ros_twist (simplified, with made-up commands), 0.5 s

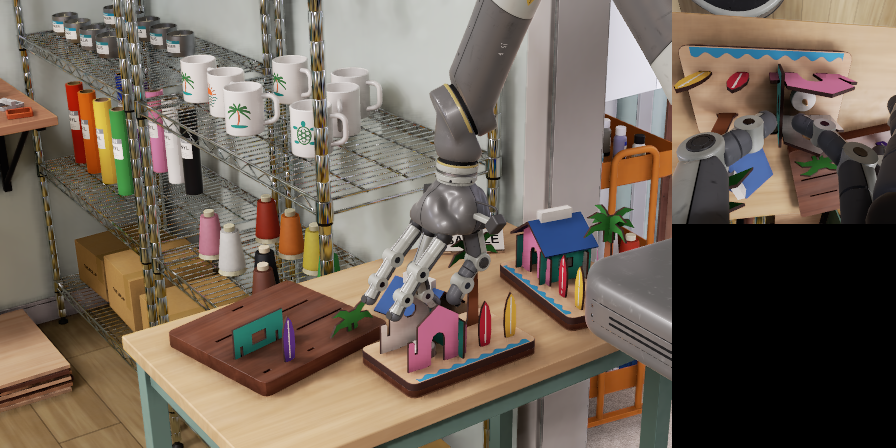R 440 179 109, -1 12 -99, -6 99 12, 15, tips 0 -20 175, 30 109 169, 0 18 178, -30 112 167. Camera -804 1005 837, 82 -43 -38, -48 -88 -4

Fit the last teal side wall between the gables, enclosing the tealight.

twist: {linear: {x: 0.031, y: 0.051, z: 0.115}, angular: {x: 0.00, y: -0.06, z: -0.29}}
gripper: {position: 0.018}
thumb: {thumb_x: 0.000, thumb_y: 0.000, thumb_z: 0.000}
index: {index_x: 0.000, index_y: 0.021, index_z: -0.018}
middle: {middle_x: 0.000, middle_y: 0.000, middle_z: 0.000}
ring: {ring_x: 0.000, ring_y: 0.012, ring_z: -0.009}
